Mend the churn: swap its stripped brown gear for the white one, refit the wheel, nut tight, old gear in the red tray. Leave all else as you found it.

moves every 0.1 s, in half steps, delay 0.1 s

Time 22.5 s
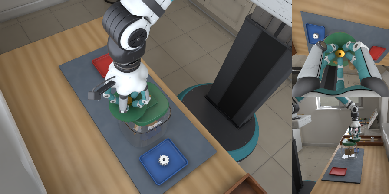C556 R495636336500600500524500597030t500477646i522493646m513518647r486519646l478493646e564515383

R501498504500534500500
hold
hold
hold
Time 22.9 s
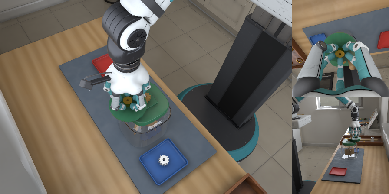C556 R495636336500600500551499586030t500477646i522493646m513519646r486519646l478493646e564515383

hold
hold
R502500502
hold
R502500502
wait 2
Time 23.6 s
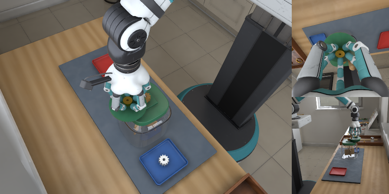C556 R495636336500600501551499586030t500477646i522493646m513519646r486519646l478493646e564515383

Rt500501501i499500501m500500501r499500501l499500501
R500498502498498500500t500504500i496501500m498497500r501498501l503501501
R500498502498496500500t500504500m498497500
R500498502500490500500t500505500i495502500m497496500r503497500l504501500
R500498502500476500500t500499500m498496500r503496500l505502500
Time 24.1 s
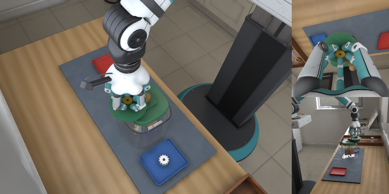C556 R495636335500600500549500587026t500479647i519494647m512517646r487518647l480493647e564515383

R502498502500458500500t500499500i500500499m498497500r503496500
R503498504500430500500t500506497i492502495m496494496r504494496l507502496
R501498504500406500500t500512494i484504490m492488491r508489491l514505490
R500496502500396500500t500515492i480506488m490485488r510487489l518506488
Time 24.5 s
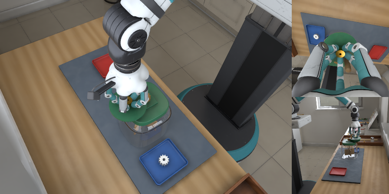C556 R495636336500600500509500600021t500480646i519495646m510515646r489514646l482494647e564515383

R500496502500394500500t500512494i483505491m492487491r509490492l515505491
R500494502500394500500t500513494i481505490m492486491r510489492l516505491
R502494502500394500500t500514492i480505488m491484489r511487490l518505489
R502494502500394500500
